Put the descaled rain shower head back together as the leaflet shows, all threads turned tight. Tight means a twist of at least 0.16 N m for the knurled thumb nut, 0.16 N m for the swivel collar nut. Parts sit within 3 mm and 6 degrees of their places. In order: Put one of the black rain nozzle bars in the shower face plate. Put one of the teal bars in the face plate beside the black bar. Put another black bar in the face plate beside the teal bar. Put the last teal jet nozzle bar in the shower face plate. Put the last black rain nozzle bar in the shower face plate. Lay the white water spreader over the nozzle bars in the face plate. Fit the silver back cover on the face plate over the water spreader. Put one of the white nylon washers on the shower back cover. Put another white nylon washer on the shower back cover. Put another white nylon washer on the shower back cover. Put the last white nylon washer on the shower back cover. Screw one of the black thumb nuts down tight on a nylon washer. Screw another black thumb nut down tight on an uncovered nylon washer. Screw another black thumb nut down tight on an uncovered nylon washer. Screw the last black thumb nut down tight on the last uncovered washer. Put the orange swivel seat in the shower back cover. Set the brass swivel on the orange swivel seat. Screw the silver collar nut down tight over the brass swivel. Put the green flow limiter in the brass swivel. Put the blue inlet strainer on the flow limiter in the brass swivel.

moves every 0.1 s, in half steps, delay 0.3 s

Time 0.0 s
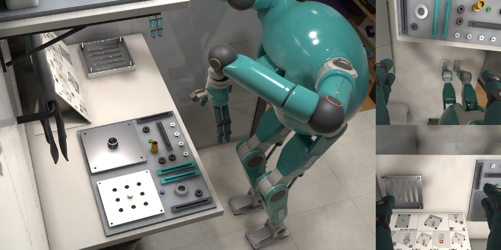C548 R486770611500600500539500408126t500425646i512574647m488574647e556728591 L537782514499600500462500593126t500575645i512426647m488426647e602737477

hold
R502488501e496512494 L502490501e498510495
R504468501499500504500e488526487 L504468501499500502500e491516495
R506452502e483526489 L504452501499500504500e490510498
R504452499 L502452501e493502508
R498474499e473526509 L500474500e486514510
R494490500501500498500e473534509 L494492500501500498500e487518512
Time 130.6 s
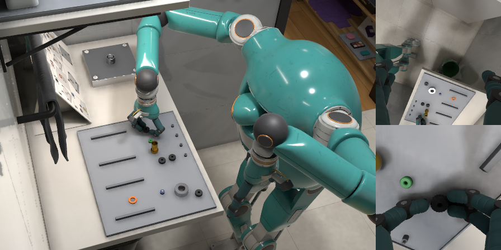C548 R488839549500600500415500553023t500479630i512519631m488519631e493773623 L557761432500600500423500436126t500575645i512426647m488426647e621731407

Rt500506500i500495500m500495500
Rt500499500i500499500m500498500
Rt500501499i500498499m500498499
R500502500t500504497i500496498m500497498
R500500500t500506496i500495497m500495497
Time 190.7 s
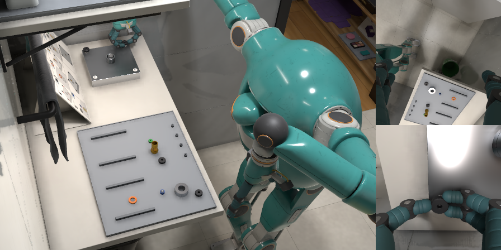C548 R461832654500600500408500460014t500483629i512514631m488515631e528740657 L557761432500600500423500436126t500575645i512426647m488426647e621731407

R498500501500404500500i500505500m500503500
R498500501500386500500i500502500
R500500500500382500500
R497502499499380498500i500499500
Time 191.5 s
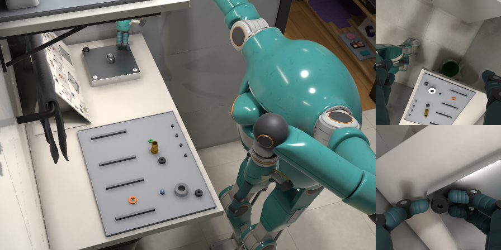C548 R461833655500600500501500400024t500479629i512520631m488520631e528741657 L557761432500600500423500436126t500575645i512426647m488426647e621731407

R499500498499380498500
R499500498499380498500
R499500498499380498500
R499500498498382501500
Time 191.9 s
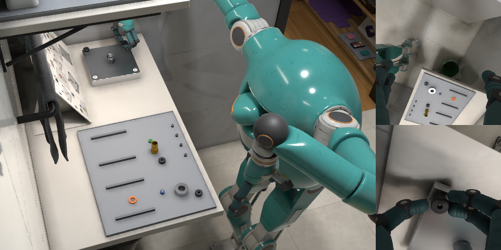C548 R461832655500600500578500437024t500479629i512520631m488520631e528741657 L557761432500600500423500436126t500575645i512426647m488426647e621731407

R499500498498382501500
R501500497500382500500
R501500497500380500500
R502500499500378500500
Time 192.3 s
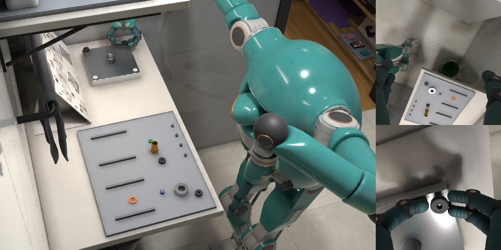C548 R461832654500600500598500520024t500479629i512520631m488520631e528741657 L557761432500600500423500436126t500575645i512426647m488426647e621731407

R502500499499380498500
R502500499499380498500
R500500500500382500500
R500500500500382500500
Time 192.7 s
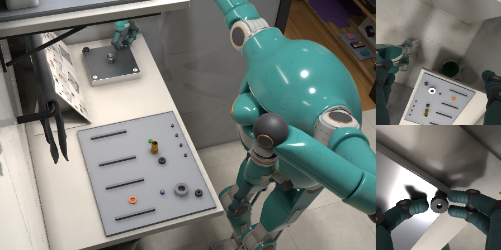C548 R461832654500600500546500589024t500479629i512520631m488520631e528740657 L557761432500600500423500436126t500575645i512426647m488426647e621731407

R503500501499382498500
R503500501497380499500
R501500502498382501500
R501500502500380500500
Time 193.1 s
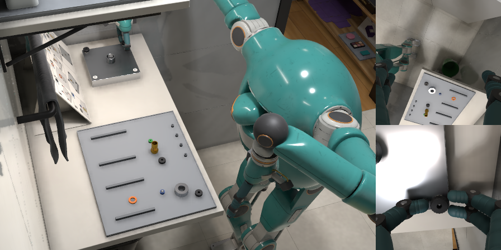C548 R461832654500600500451500587024t500479629i512520631m488520631e528740657 L557761432500600500423500436126t500575645i512426647m488426647e621731407

R501500502500390500500
R500500500500428500500
R500500500500474500500
R500500500
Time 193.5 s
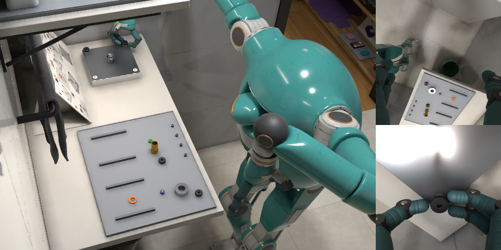C548 R461833654500600500402500520024t500479629i512520631m488520631e528740657 L557761432500600500423500436126t500575645i512426647m488426647e621731407

hold
Rt500504500i500496500m500496500
R500500500500502500500t500505500i500495500m500495500
R500500500500504500500i500495500m500495500
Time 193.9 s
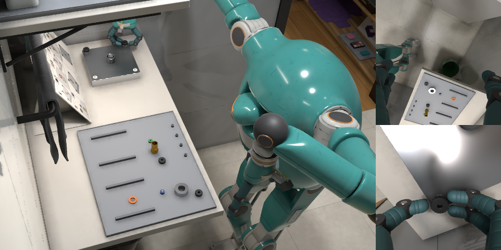C548 R461833654500600500400500509024t500479629i512520631m488520631e528740657 L557761432500600500423500436126t500575645i512426647m488426647e621731407

R500500500500504500500t500503500i500495500m500495500
R500500500500512500500t500498500i500499500m500499500
R500500500500552500500t500501498i500498498m500498498
R500500500500596500500t500505496i500496497m500496497
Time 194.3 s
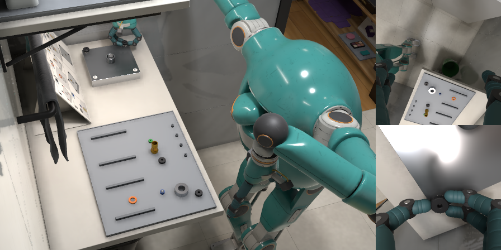C548 R461833654500600500401500511016t500483630i512516631m488516631e528740657 L557761432500600500423500436126t500575645i512426647m488426647e621731407

R500500500500616500500t500507496i500494497m500494497
R499500498500620500500
R497498499502620499500t500507498i500494498m500494498
R498498501502620499500t500507497i500494498m500494498
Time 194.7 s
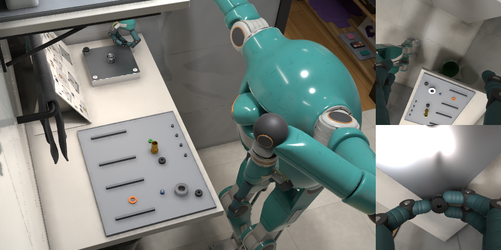C548 R461833654500600500417500555013t500484628i512514630m488514630e528740657 L557761432500600500423500436126t500575645i512426647m488426647e621731407

R498500501501620502500
R498500501501620502500i500494497m500494497
R498500501500622500500
R498500501500622500500
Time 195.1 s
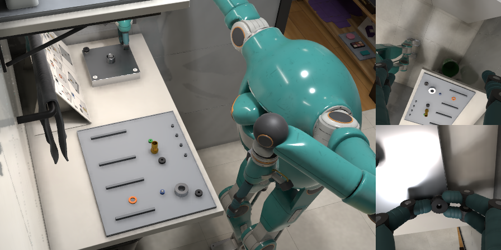C548 R461833654500600500501500600012t500484629i512513630m488513630e528741657 L557761432500600500423500436126t500575645i512426647m488426647e621731407

R498500501501620502500
R499500503503620501500
R499500503500622500500
R499500503500622500500
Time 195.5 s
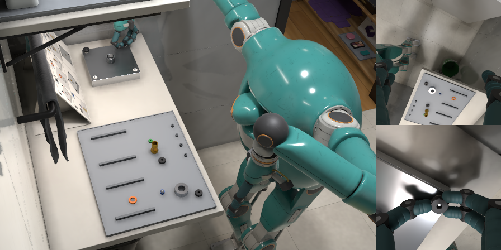C548 R461833654500600500578500562012t500484629i512513630m488513630e528741657 L557761432500600500423500436126t500575645i512426647m488426647e621731407

R499500503500620500500
R499500503500620500500
R499500503500622500500
R501500502502622499500
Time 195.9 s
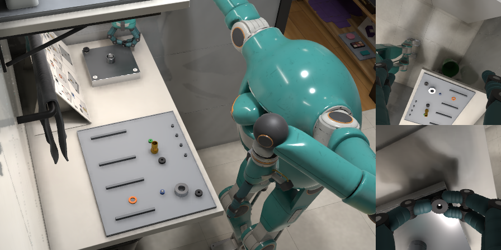C548 R461833654500600500599500489011t500484628i512513630m488513630e528741657 L557761432500600500423500436126t500575645i512426647m488426647e621731407

R501500502502620499500
R501500502501620502500
R501500502501620502500
R503500501500620500500
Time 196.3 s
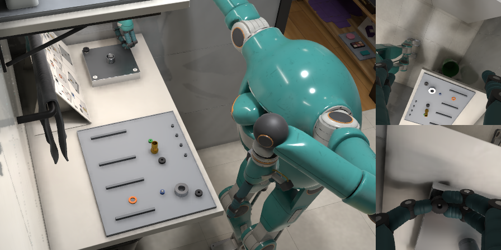C548 R461833655500600500554500416011t500484629i512513630m488513630e528741657 L557761432500600500423500436126t500575645i512426647m488426647e621731407

R503500501500620500500
R503500501500620500500
R502500499500622500500
R502500499500614500500
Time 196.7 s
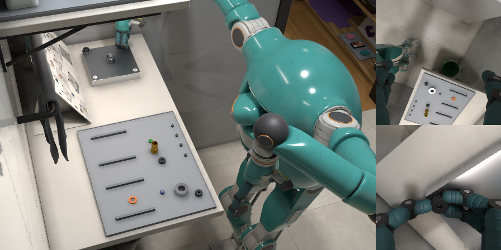C548 R461833655500600500459500409011t500484629i512513630m488513630e528741657 L557761432500600500423500436126t500575645i512426647m488426647e621731407

R502500499500572500500
hold
R501500502500504500500
hold
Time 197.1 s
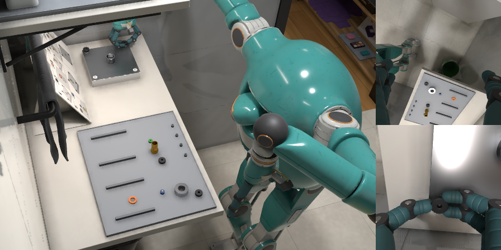C548 R461833654500600500409500459011t500484629i512513630m488513630e528740657 L557761432500600500423500436126t500575645i512426647m488426647e621731407

Rt500505498i500495498m500495498
R501500502500498500500t500502499i500498499m500498499
R503500501500496500500t500499500i500501500m500501500
R503500501500494500500t500498500i500502500m500502500
R501500502500494500500t500497500i500503500m500503500
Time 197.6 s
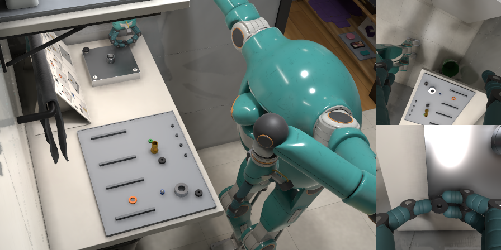C548 R461833654500600500407500463012t500484629i512513630m488513630e528740657 L557761432500600500423500436126t500575645i512426647m488426647e621731407

R500500500500492500500t500496500i500504500m500504500
R500500500500480500500
R498500501500442500500
R498500501500404500500i500502500m500502500
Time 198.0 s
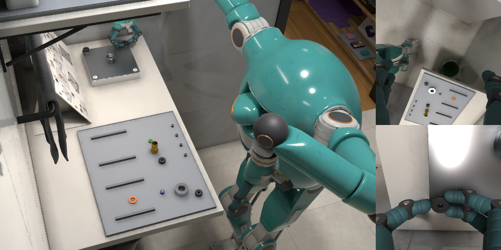C548 R462833655500600500409500459019t500481629i512517631m488517630e528740657 L557761432500600500423500436126t500575645i512426647m488426647e621731407

R498500501500386500500
R498500501500382500500
R498500501499382498500
R498500501499380498500
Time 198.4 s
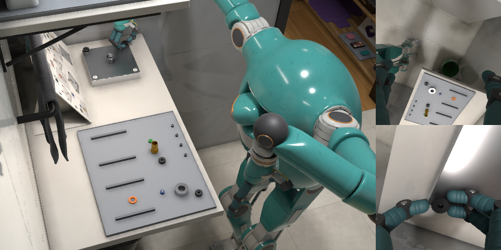C548 R461833655500600500440500420023t500479629i512519631m488519631e528740657 L557761432500600500423500436126t500575645i512426647m488426647e621731407

R497500499500380500500t500500501
R499500498500380500500
R499500498499380498500
R499500498499380498500
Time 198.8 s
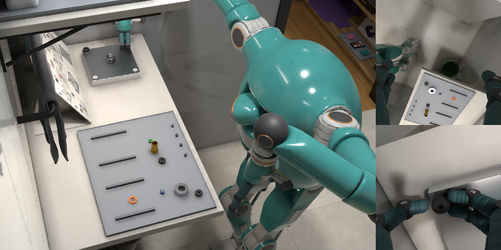C548 R461833655500600500522500403024t500479629i512520631m488520631e528741657 L557761432500600500423500436126t500575645i512426647m488426647e621731407

R497500499498380501500
R499500498498382501500
R500500500500382500500
R501500497500380500500
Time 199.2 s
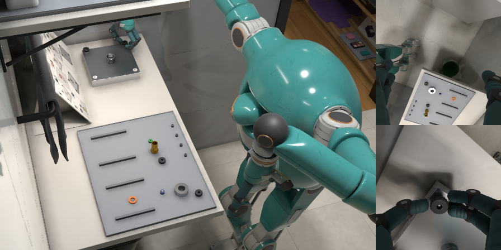C548 R461833654500600500590500456024t500479630i512520631m488520631e528741657 L557761432500600500423500436126t500575645i512426647m488426647e621731407

R501500497500380500500
R502500499500380500500
R502500499499382498500
R502500499499380498500
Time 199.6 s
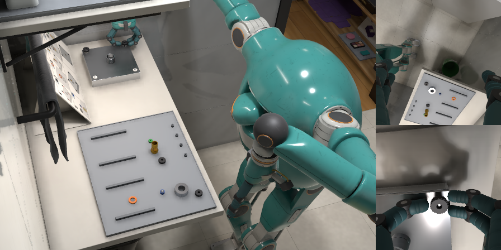C548 R461833654500600500591500541024t500479630i512520631m488520631e528741657 L557761432500600500423500436126t500575645i512426647m488426647e621731407

R500500500500382500500
R502500499500380500500
R502500499500382500500
R503500501499382498500
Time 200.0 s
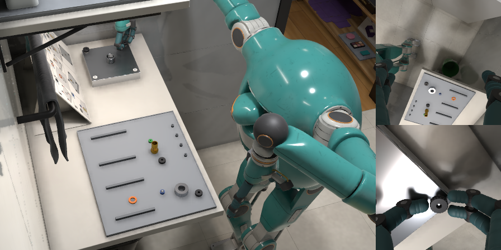C548 R461833654500600500526500596024t500479630i512520631m488520631e528741657 L557761432500600500423500436126t500575645i512426647m488426647e621731407

R501500502499380498500
R501500502498380501500
R501500502498382501500
R501500502500388500500
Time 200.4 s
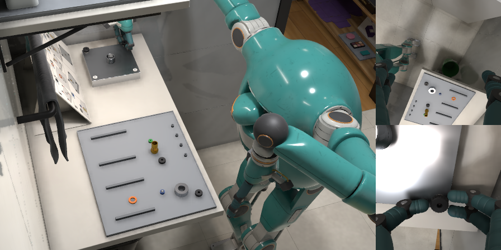C548 R461833654500600500443500582024t500479630i512520631m488520631e528740657 L557761432500600500423500436126t500575645i512426647m488426647e621731407

R500500500500430500500
R500500500500474500500
R500500500
hold
